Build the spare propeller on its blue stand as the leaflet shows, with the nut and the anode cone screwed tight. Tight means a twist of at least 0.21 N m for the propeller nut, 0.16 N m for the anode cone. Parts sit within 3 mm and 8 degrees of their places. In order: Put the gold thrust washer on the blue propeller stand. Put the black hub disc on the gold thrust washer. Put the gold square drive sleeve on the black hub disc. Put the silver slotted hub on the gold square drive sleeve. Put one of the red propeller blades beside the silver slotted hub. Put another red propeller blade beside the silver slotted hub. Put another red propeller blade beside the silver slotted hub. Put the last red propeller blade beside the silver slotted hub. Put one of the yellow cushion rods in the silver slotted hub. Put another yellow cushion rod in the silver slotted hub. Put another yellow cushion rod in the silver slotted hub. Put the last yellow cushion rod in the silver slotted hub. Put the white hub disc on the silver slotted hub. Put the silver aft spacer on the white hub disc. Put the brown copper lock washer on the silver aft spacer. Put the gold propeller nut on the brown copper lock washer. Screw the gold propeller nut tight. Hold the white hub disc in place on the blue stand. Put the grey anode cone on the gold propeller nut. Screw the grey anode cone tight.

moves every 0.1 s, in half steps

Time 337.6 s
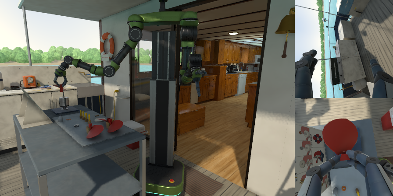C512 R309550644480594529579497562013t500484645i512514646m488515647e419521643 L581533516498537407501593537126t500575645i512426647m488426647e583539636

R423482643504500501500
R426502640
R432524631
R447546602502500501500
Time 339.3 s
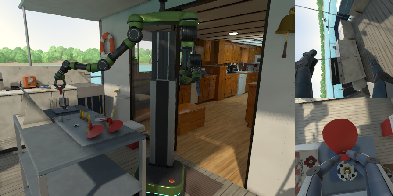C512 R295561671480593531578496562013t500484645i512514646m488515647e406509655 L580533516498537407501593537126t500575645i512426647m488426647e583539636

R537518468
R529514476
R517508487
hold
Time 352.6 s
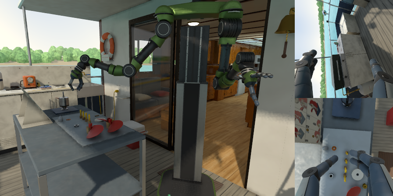C512 R361552597479596521564497577028t500477646i512522646m488522647e468517593 L633533455498537407501593537126t500575645i512426647m488426647e637539575

R628536410478518479500
R629542407478516479500
R630546409476514477500
R629546407476512477500
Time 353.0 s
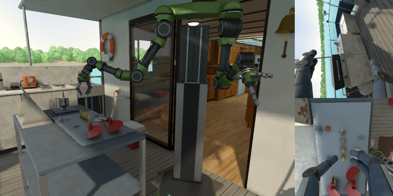C512 R382558582492599511571498571028t500477646i512522646m488522647e482527588 L634533455498537407501593537126t500575645i512426647m488426647e637539575

R630548409476512479500
R629550407476510479500
R628552410477508481500
R626554410475506482500
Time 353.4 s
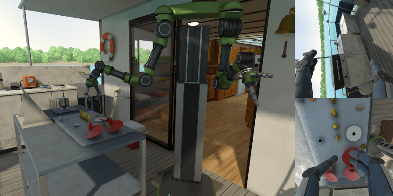C512 R406567565505600496575499566028t500477646i512522646m488522647e497534586 L634533455498537407501593537126t500575645i512426647m488426647e637539575

R626556410475504482500
R626558410475504482500
R622558413477502481500
R616558419477500483500
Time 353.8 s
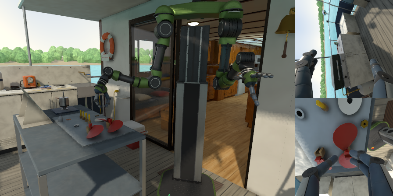C512 R424575552514598484576500565028t500477646i512522646m488522647e513538586 L634533455498537407501593537126t500575645i512426647m488426647e637539575

R598556432480498485500
R579552445484496487500
R555542463489498490500
R533532477493498496500
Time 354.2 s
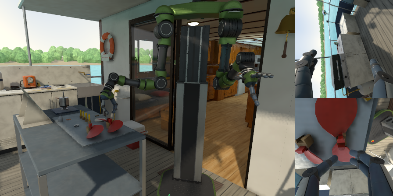C512 R439584542521595476575500566028t500477646i512522646m488522647e523539587 L634533455498537407501593537126t500575645i512426647m488426647e637539575

R518520489
hold
hold
hold
R496512501500500498500
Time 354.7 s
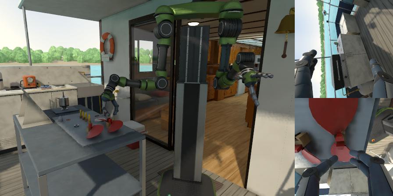C512 R441586540522594474575500566028t500477646i512522646m488522647e525540587 L634533455498537407501593537126t500575645i512426647m488426647e637539575

R491522498
R487534497500502498500
R484540496
R489542499
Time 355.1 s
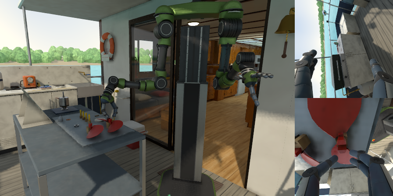C512 R439589540523594474575500566028t500477646i512522646m488522647e523539587 L634533455498537407501593537126t500575645i512426647m488426647e637539575

R496540499
R500532502
R500522502
hold
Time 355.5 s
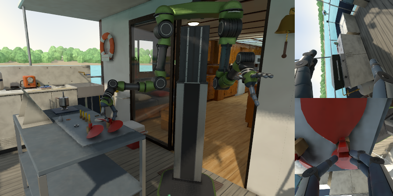C512 R438596539523594474576500566028t500477646i512522646m488522647e522539586 L634533455498537407501593537126t500575645i512426647m488426647e637539575

hold
Rm500501500
R500506500
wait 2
Rt500505500i500492500m500492500
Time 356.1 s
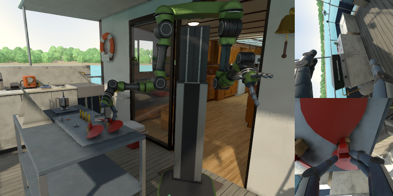C512 R438596540523594474576500565028t500477646i512522646m488522646e522539586 L634533455498537407501593537126t500575645i512426647m488426647e637539575

Ri500490500m500490500
Rt500505500i500495500
Rt500505500i500501500m500495500
Rt500505500m500497500
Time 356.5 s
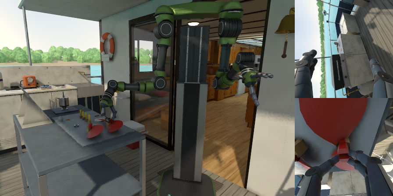C512 R438596540523594474576500565016t500483646i512518647m488514647e522539586 L634533455498537407501593537126t500575645i512426647m488426647e637539575

Rt500503499i500495499
Rt500506497i500489497m500494498
Rt500507496i500488496m500493497
R502498500t500508497i500488497m500493497
R500492500i500489497m500495498
R500478500i500490497
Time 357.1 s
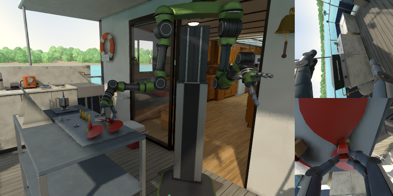C512 R438596540523594474576500566013t500484645i512517647m488511646e522539586 L634533455498537407501593537126t500575645i512426647m488426647e637539575

R500460500t500510496i500489496m500494498
R500446500t500511496i500488496
R500438500t500512495i500487495m500492497
R500444500
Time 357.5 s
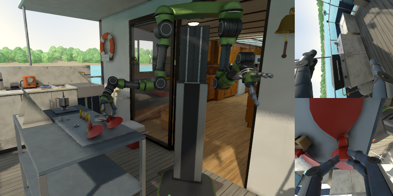C512 R438589540523594474576500565013t500484645i512517647m488511646e523539586 L634533455498537407501593537126t500575645i512426647m488426647e637539575

R500456500498500499500
R500472500t500510496i500488496m500495498
R500486502t500507498i500490497m500496498
hold
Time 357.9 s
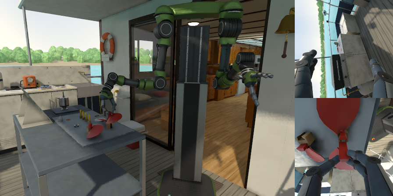C512 R438583539523593473576500565012t500485645i512516647m488511646e522539586 L634533455498537407501593537126t500575645i512426647m488426647e637539575

Ri500489497m500495498
Rt500510496i500489496m500493497
Rt500511496i500488496
R500498500m500492497
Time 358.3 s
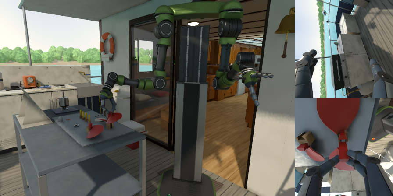C512 R438582539523593473576500565012t500484645i512516647m488511646e522539586 L634533455498537407501593537126t500575645i512426647m488426647e637539575

R500486500t500511496
R500472500i500489496
R502450501
R502438501
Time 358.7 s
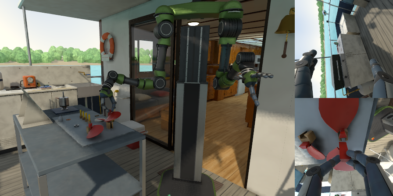C512 R438579539523593473576500565010t500486644i512515647m488511646e521539586 L634533455498537407501593537126t500575645i512426647m488426647e637539575

R500440502
R500456502
R500476502
hold
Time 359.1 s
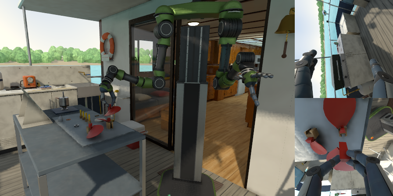C512 R438571540523593473576500565010t500486644i512515647m488511646e520539586 L634533455498537407501593537126t500575645i512426647m488426647e637539575

hold
Rm500491496
R502500500
hold
B499498500
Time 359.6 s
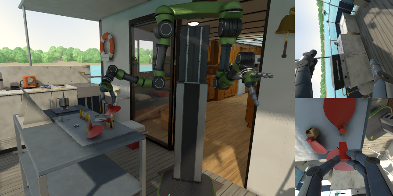C512 R438570539523593473576500565010t500486644i512515647m488511646e520539586 L634533455498537407501593537126t500575645i512426647m488426647e637539575

B495494500
B490486500
B485478500
B480471501
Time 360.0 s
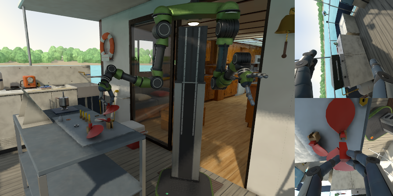C512 R435569543523594473576500565010t500486644i512515647m488511646e516539590 L630533459497537407501593537126t500575645i512426647m488426647e633539580

B475465501
R497502505 B470458501
B467453501
B464449501
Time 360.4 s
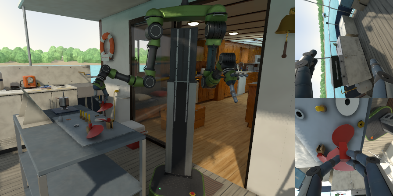C512 R420570561523593473575500566010t500486644i512515647m488511646e503539605 L615533477498537407501593537126t500575645i512426647m488426647e620539595

B461445501
B459442501
B458440501
B457439501
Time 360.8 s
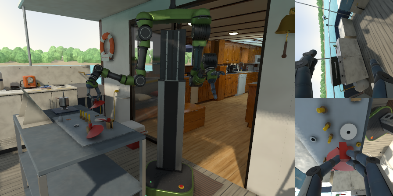C512 R400570583524593473575500566010t500486644i512515647m488511646e484539627 L596533500498537407501593537126t500575645i512426647m488426647e601539617

B457439501
B458440501
B460443500
B462446501
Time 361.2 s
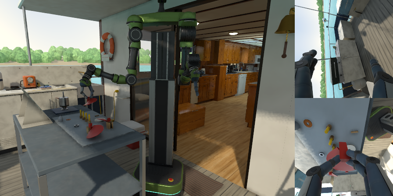C512 R381570605524593473575500566010t500486644i512515647m488511646e464539649 L577533522498537407501593537126t500575645i512426647m488426647e581539640

B465450501
B468454501
B471460500
B476466500
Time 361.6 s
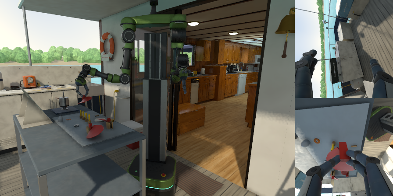C512 R367570620524593473575500566010t500486644i512515647m488511646e449539667 L564532537499537407501593537126t500575645i512426647m488426647e566539657

B481473501
B486480501
B491488500
hold
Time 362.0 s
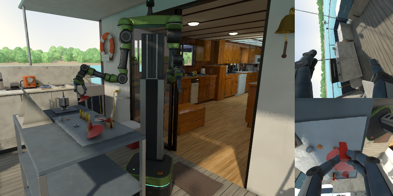C512 R360570628524593473575500566010t500486644i512515647m488511646e442539675 L556532546499537407501593537126t500575645i512426647m488426647e559539666

hold
hold
hold
hold
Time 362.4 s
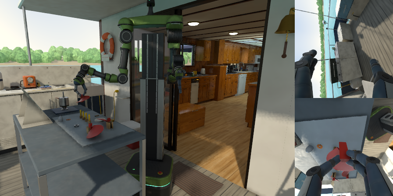C512 R361570627524593473575500566010t500486644i512515647m488511646e442539675 L557533545499537407501593537126t500575645i512426647m488426647e559539666

Rt500509497i500488495m500490496
hold
hold
R500498500
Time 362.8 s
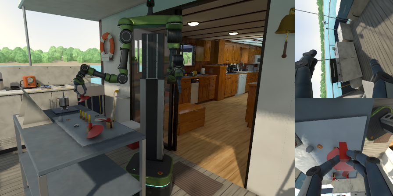C512 R361570628524593473575500566010t500485645i512514646m488511646e441539675 L557533545499537407501593537126t500575645i512426647m488426647e559539666

R493490504
R480480511
R451470525500502498500
R419464539
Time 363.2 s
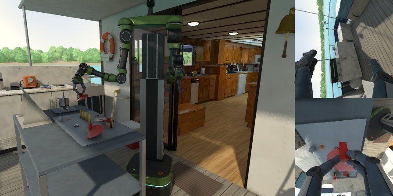C512 R356566630524593473575499566010t500485645i512514646m488511646e438539674 L557533545499537407501593537126t500575645i512426647m488426647e559539666

R389464551501500496500
R373466559
R363472564501496496500
R362480566501496496500
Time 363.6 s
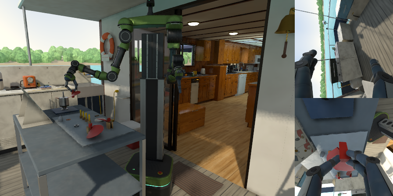C512 R335561639527593474575497567010t500485645i512514646m488511646e419534674 L557533545499537407501593537126t500575645i512426647m488426647e559539666

R364486565499494496500
R371494562500494498500
R390502553500494498500
R410510543502494500500
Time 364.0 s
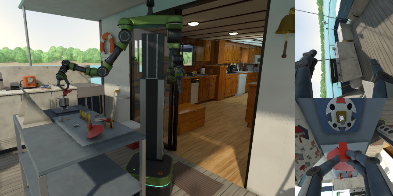C512 R315560648530592475572495569010t500485645i512514646m488511646e398523676 L557533546499537407501593537126t500575645i512426647m488426647e559539666

R439514530
R465516517500496500500
R485512508
hold
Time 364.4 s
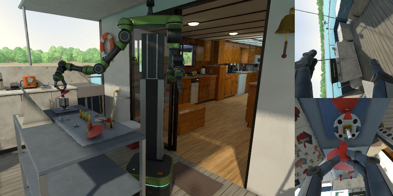C512 R308563651531592475570495571010t500485645i512514646m488511646e389517677 L557533545499537407501593537126t500575645i512426647m488426647e559539666

hold
hold
R503500505500498502500
R506500509500492502500
R512500514502486501500
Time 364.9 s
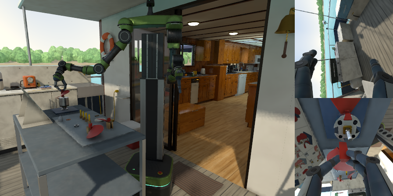C512 R308563651531592476570495572010t500485645i512514646m488511646e390517677 L557533545499537407501593537126t500575645i512426647m488426647e559539666

R515500517502482501500
R515500517502484500500
R512502514500488500500
hold
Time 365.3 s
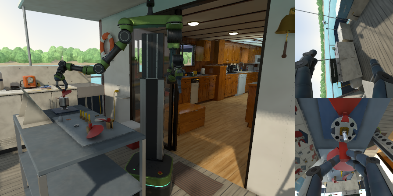C512 R310563654533592480563495577010t500485645i512514646m488511646e389517678 L557533545499537407501593537126t500575645i512426647m488426647e559539666

R503500503500496500500
R502500501
hold
hold
hold
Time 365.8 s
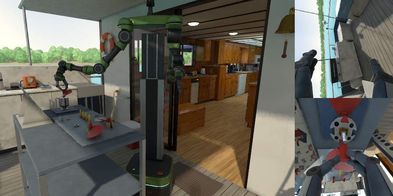C512 R310563654533592481562495579010t500485645i512514646m488511646e389517678 L557533545499537407501593537126t500575645i512426647m488426647e559539666

R504504499
R506508499500500498500
R506510499
R504510499
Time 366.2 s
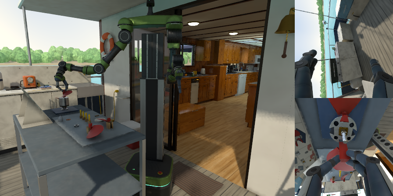C512 R311564654534592481562494579010t500485645i512514646m488511646e389517678 L557533545499537407501593537126t500575645i512426647m488426647e559539666

R502510500
R502510501
R502512501
R500510502
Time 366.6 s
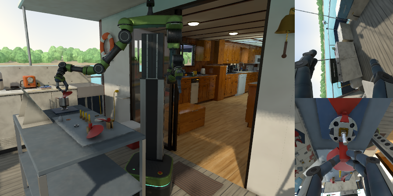C512 R311566654534592481562494579010t500485645i512514646m488511646e389517678 L557533545499537407501593537126t500575645i512426647m488426647e559539666

R500510502
hold
R502506501
R502506500
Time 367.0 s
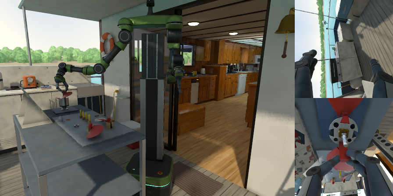C512 R311567654534592481562494579010t500485645i512514646m488511646e389517678 L557533545499537407501593537126t500575645i512426647m488426647e559539666

R502508500
R502512500
R502514501
R502514501
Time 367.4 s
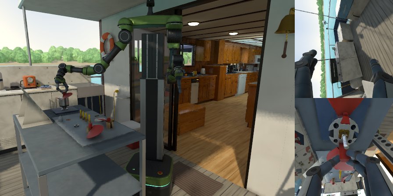C512 R311569654534592481562494579010t500485645i512514646m488511646e389517678 L557533546499537407501593537126t500575645i512426647m488426647e559539666

R502514501
R502514500
R502516500
R502516500
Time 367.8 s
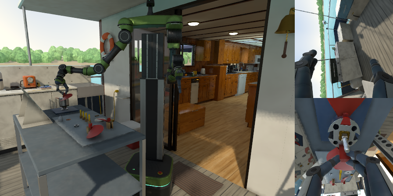C512 R311571654534592481562494579010t500485645i512514646m488511646e389517678 L557533546499537407501593537126t500575645i512426647m488426647e559539666

R502514501
R502514501
R502514501
R502516500t500505499i500491497m500493497
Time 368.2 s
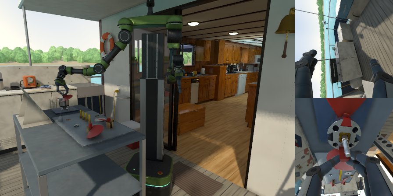C512 R311574654534592481562494579010t500485645i512514646m488511646e389517678 L557533545499537407501593537126t500575645i512426647m488426647e559539666

R502516500
R502516500
R502514501t500506498i500492497
R502514501
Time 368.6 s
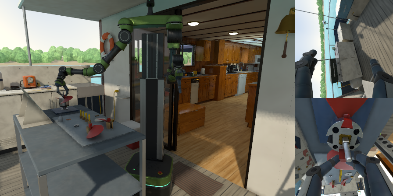C512 R311576654534592481561494579011t500484645i512514646m488510646e389516678 L557533546499537407501593537126t500575645i512426647m488426647e559539666

R502514501
R502514500
R502510500
hold
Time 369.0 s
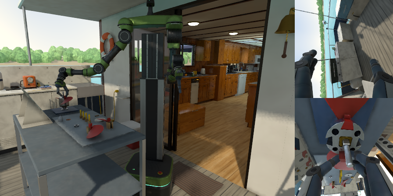C512 R311578654534592481562494579011t500484645i512514646m488510646e389516678 L557533546499537407501593537126t500575645i512426647m488426647e559539666

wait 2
Rt500503499i500496499m500497499
Rt500499500i500499500m500499500
R502502501t500498500i500502500m500502500
Rt500497500i500503500m500503500
Rt500496500i500505500m500504500
R502502500t500494500i500508500m500509500
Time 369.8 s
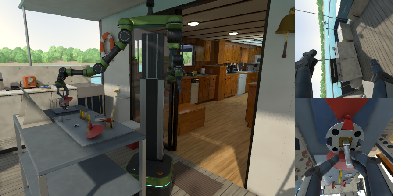C512 R311578654534592481561494579016t500481645i512515646m488513646e389516678 L557533546499537407501593537126t500575645i512426647m488426647e559539666

Rt500496500i500509501
Ri500509501m500508500
Ri500504501m500504500
Ri500499500
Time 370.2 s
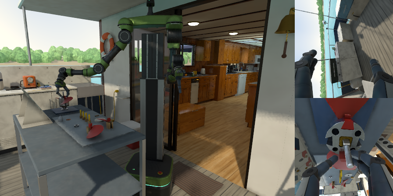C512 R311578654534592481562494579029t500477646i512525647m488522646e389516678 L557533545499537407501593537126t500575645i512426647m488426647e559539666

R500494502
R502484501
R502464501
R502438501
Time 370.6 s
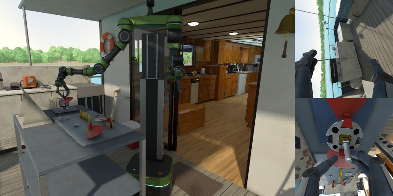C512 R311576654534592481561494579028t500477646i512522647m488522646e389517678 L557533545499537407501593537126t500575645i512426647m488426647e559539666

R500426500
R500432500
R502454500
hold
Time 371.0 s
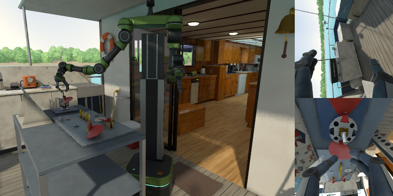C512 R311565654533592481562494579028t500477646i512522647m488522646e389517678 L557533545499537407501593537126t500575645i512426647m488426647e559539666

hold
hold
hold
R501508496503500505500
R499516488507500513500
